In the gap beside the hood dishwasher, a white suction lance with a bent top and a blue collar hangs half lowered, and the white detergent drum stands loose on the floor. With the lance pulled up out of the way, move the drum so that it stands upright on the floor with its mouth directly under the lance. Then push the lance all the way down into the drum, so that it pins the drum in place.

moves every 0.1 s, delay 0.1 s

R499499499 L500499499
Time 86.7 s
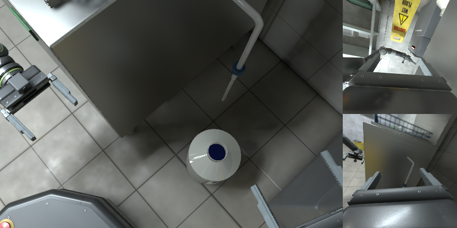C574 R547630263458507590584465542110e508631175 L435676294574507433565519574110e356621295

R499500499 L500501499
R500504499e501504501 L500504499e501505500
R500508499e501509501 L499508500e500510501
R500512499e501513501 L499512500e500514501
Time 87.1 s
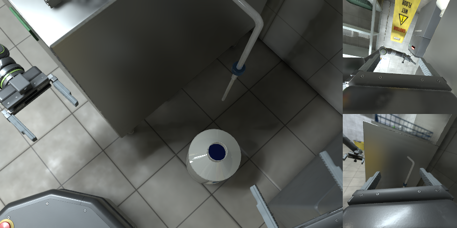C574 R547632262458507590584466542110e508633175 L435678294574507433565519574110e356624294

R499516499e501517501 L500516499e500518500
R499520499e500520501 L500520499e501522500
R500524499e500520501 L500524500e503524499
R500524499e500519501 L500524500e504525499
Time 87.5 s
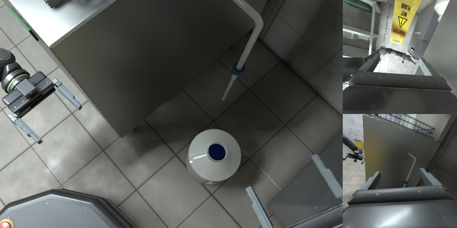C574 R547640262458507590584466542110e508640175 L435686294574507433565519574110e356630294

R499521499e500519501 L499521499e502522499
R499518499e500519501 L499519499e500520500
R499518500e501519501 L500519499e500520500
R500519500e501519501 L500519499e500520500
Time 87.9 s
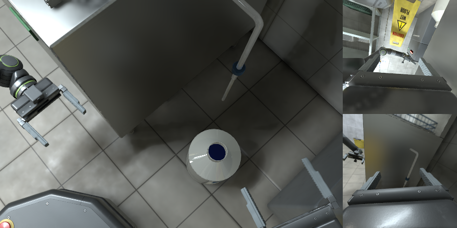C574 R547651262458507590584466542110e508651175 L435697293574507433565519574110e357642294

R500520499e501519500 L499520499e501521500
R500519499e501519500 L499519500e501520500
R499519499e500519500 L500519500e501520500
R499518499e500519500 L500518499e501520500
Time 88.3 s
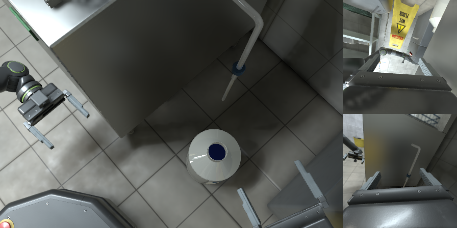C574 R547659263458507590584466542110e508658175 L435705294574507433565519574110e357649294

R499518499e501519500 L500518499e500519500
R500517499e501519500 L500517500e500519501
R500518499e501519500 L500519500e500520501
R500520499e501519500 L500520499e501521500
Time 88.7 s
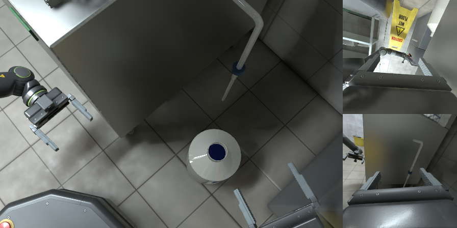C574 R547668262458507590584466542110e508666175 L435714294574507433565519574110e357658294

R499519499e500519501 L500519499e500520500
R499518500e500519501 L499518500e500520500
R500519500e501519501 L499519500e500520500
R500518499e501520500 L500519499e500520500
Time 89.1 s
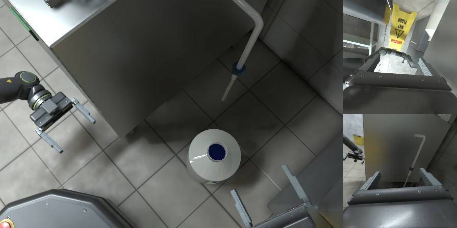C574 R547678263458507590584466542110e508678175 L435724294574507433565519574110e357669294

R500519499e500520500 L500519499e500520500
R499519499e500520500 L500519500e500520501
R499520499e500520500 L500520500e501521500
R500519500e500519500 L500519500e501520500
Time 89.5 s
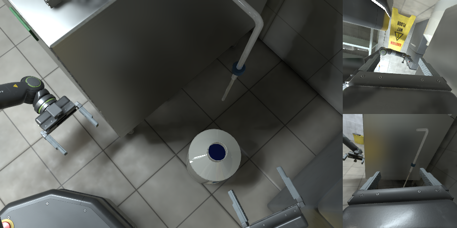C574 R547686262458507590584466542110e508685175 L435732293574507433565519574110e357676294

R500518500e501519501 L499518500e500520500
R499516499e501520500 L499516499e499518501
R499512499e500519500 L500513499e497515502
R500508499e501512500 L500508500e499510502
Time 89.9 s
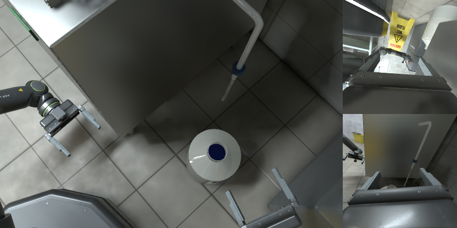C574 R547695262458507590584466542110e508696175 L435740293574507433565519574110e356686294

L500503500
hold
hold
hold
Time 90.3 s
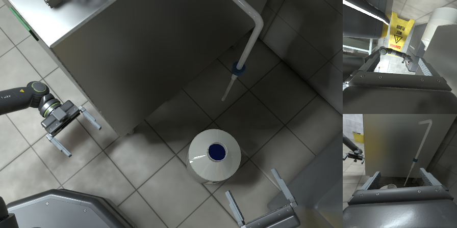C574 R547695262458507590584465542110e508697175 L435741293574507433565519574110e356687295

hold
L506497493496497500460
L513495485491494501460
L519491477484491502460
L525488471479489502462
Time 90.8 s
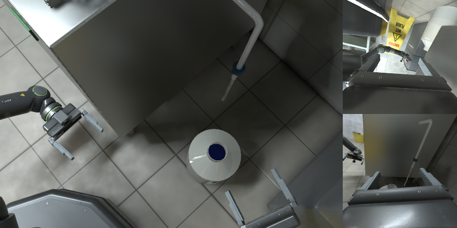C574 R547695262458507590584466542110e508697175 L438740290577503436561524575104e355688291

L529487469475488503500
L532486470473488504500
L534485472472489503500
L536484476471490503500
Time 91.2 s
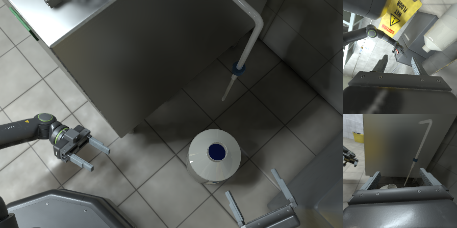C574 R547695262458507590584466542110e508697175 L451735277587486453546555570066e354697274

L539484481471491504500
L542484486471491504500
L544484492471491503500
L545484497472491503500
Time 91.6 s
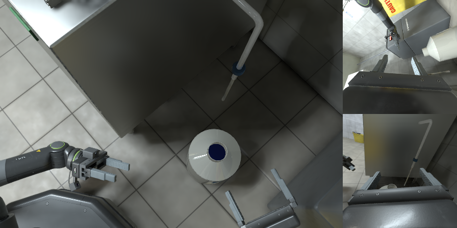C574 R547695262458507590584466542110e508697175 L469728269594474477534583544066e361705253

L546484504472491504500
L547484511471491504500
L546485517471490503500
L544486521471489502500
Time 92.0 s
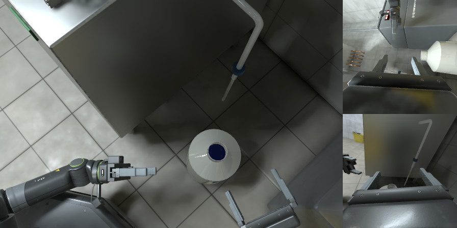C574 R547695262458507590584466542110e508697175 L490721270597474502526596507066e375712238

L541487526472488501500
L539487530472487501500
R499500500 L536489532472487500500
L533490534473486499500
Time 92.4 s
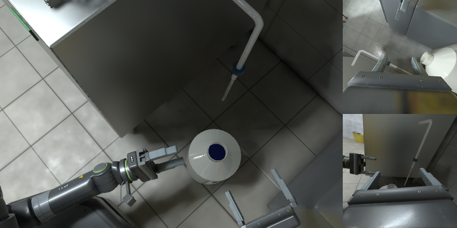C574 R547695262458507590584466542110e508697175 L509715282594483530527591469066e392717233

L529491536473485499500
L527492536474484498500
L525492536475483496500
L523494536475483496500
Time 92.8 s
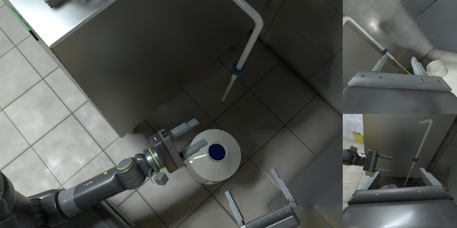C574 R547696262458507590584466542110e508697175 L523711298584498554539571442066e410721239

L521495536475482496500
L520494535476481495500
L520494534477480495500
L519495534478479495500
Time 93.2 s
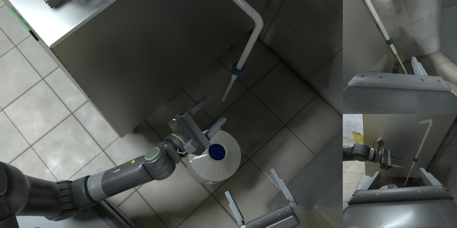C574 R547696262458507590584466542110e508697175 L532708314567516572561542433066e429722252

L517495533480478495500
L515494532480477495500
L514494531481476495500
L512494529483475495500
